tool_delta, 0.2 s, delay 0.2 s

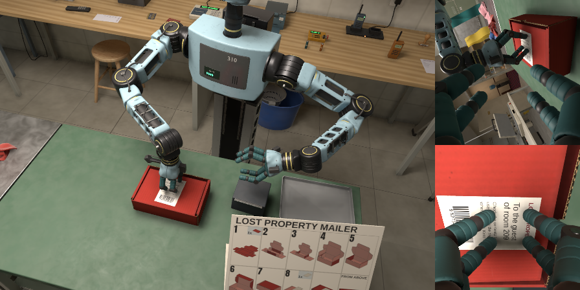R -115 974 694, 0 100 0, 25 0 97, 30, tips 18 -21 130, 19 25 131, -19 26 131, -19 -21 130. L 121 851 687, -95 31 9, 27 91 -31, 49, tips 18 33 131, 19 -33 131, -19 -33 131, -19 33 131. Base. Camera 1882, 3 74 67, 100 -5 0

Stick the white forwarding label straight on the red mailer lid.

R501488504500500500543t500468498i500515500m500514500r500467498 L499501500500500500501t500500500i500500500m500500500r500500500
